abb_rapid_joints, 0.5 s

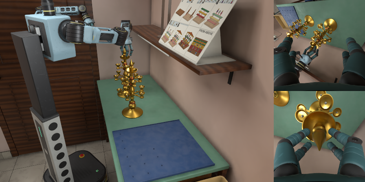R joints 77 10 -71 58 70 -97 -35, 576 -58 355, 0 0 -100, 18 98 0, 38, tips 18 -27 131, 19 27 131, -19 26 131, -19 -27 131. L joints 116 67 -111 103 132 -72 -95, 460 201 485, -2 -59 -81, 56 66 -50, 112, tips 19 66 131, 19 -66 131, -19 -66 131, -19 66 131. Torso joints 915. Base. Camera -424 -1176 782, 63 63 -45, 71 -71 -1
T_ROB_R: MoveAbsJ [77.0,9.9,-71.3,58.4,70.5,-96.5,-34.6], vmax, fine, tool0;
T_ROB_R: g_MoveTo 38.3;
T_ROB_R: Set_thumb [18.5,-27.4,130.8];
T_ROB_R: Set_index [18.6,27.2,131.0];
T_ROB_R: Set_middle [-18.6,26.5,130.6];
T_ROB_R: Set_ring [-18.6,-27.2,130.8];
T_ROB_L: MoveAbsJ [116.5,67.0,-110.9,103.0,131.9,-72.3,-94.7], vmax, fine, tool0;
T_ROB_L: g_MoveTo 111.7;
T_ROB_L: Set_thumb [18.6,66.1,131.0];
T_ROB_L: Set_index [18.6,-66.1,131.0];
T_ROB_L: Set_middle [-18.6,-66.1,131.0];
T_ROB_L: Set_ring [-18.6,66.1,131.0];
Set_torso [915.1];
Set_base [0.0,0.0,0.0];

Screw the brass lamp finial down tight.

T_ROB_R: MoveAbsJ [78.7,8.8,-75.3,59.7,73.9,-95.0,-105.7], vmax, fine, tool0;
T_ROB_R: Set_thumb [18.4,-27.3,130.8];
T_ROB_R: Set_index [18.6,27.5,130.9];
T_ROB_R: Set_middle [-18.6,26.7,130.6];
T_ROB_R: Set_ring [-18.6,-26.9,130.4];
T_ROB_L: MoveAbsJ [116.4,66.9,-110.9,103.1,131.9,-72.3,-94.6], vmax, fine, tool0;
